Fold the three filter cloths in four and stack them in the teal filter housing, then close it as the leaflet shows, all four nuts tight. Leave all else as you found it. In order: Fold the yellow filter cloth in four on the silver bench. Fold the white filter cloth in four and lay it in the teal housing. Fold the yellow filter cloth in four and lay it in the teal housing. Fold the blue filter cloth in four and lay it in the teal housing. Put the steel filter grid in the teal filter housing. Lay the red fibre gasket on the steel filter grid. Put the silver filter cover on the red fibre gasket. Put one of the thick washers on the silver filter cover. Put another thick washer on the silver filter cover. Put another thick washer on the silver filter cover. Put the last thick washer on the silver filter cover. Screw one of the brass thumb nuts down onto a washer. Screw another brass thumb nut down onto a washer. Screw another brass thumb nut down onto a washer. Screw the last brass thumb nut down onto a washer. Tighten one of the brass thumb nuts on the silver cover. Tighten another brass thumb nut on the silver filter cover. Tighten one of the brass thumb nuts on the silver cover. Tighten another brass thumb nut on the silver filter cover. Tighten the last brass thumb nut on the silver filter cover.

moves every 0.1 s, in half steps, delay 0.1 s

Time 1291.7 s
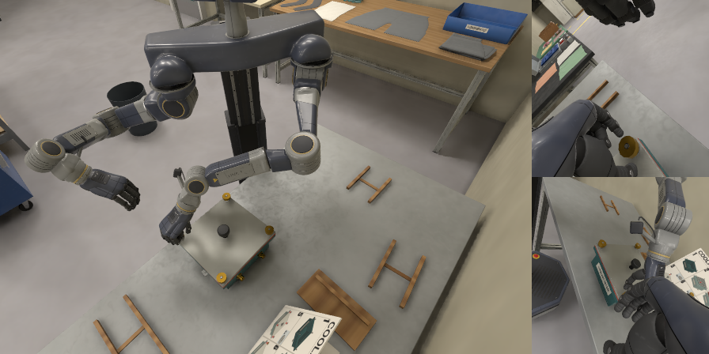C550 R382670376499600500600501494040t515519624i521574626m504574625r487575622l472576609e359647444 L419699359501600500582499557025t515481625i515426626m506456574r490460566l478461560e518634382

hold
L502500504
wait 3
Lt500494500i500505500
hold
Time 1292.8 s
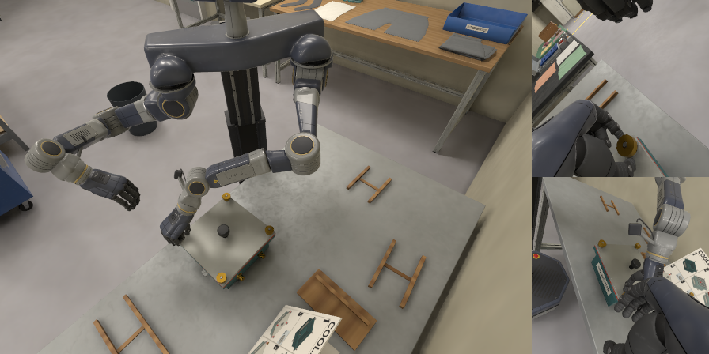C550 R382670376499600500600501494040t515519624i521574626m504574625r487575622l472576609e359647444 L419700359500600500582499557015t515474625i515431626m506456574r490460566l478461560e518635382

Lt500495499i500500499
Lt500493498i501510498l500500499
Lt502481494i503523493m500500497r500500497l501499498
Lt503471488i505534486l501500497
Lt503469486i506535484m500500497r500500497l501499497
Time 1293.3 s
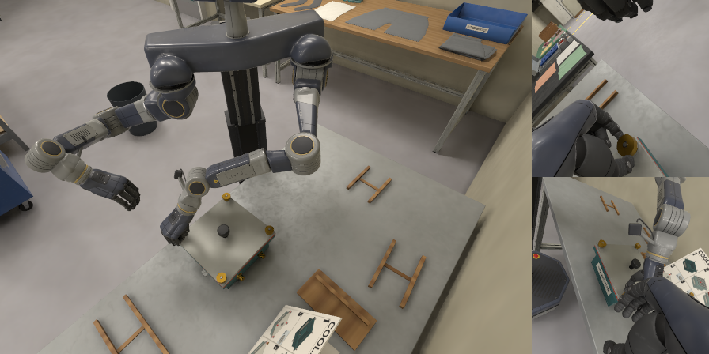C550 R382670376499600500600501494040t515519624i521574626m504574625r487575622l472576609e359647444 L420700359501600500582499557011t515470624i515433626m506456574r490460566l478461559e518635382

Lt504468486m500500497r500500497
Lm500500497r500500497l501500498
Lm500500497r500500497l500500498
Lm500500497r500500497l500500498
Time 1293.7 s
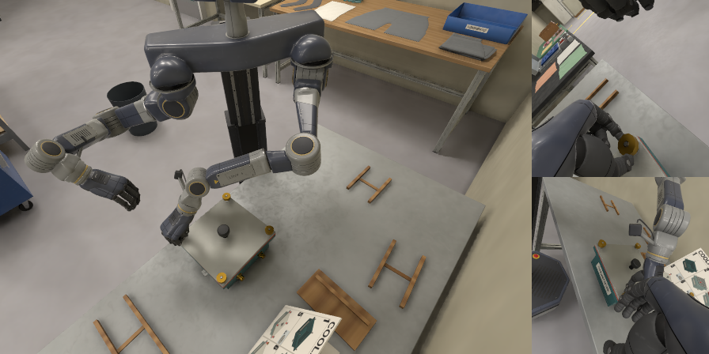C550 R382670376499600500600501494040t515519624i521574626m504574625r487575622l472576609e359647444 L420700358501600500582500558008t516468624i516435625m506456569r490460561l479460556e519635382

hold
Lm500500497r500499497l500499498
hold
hold
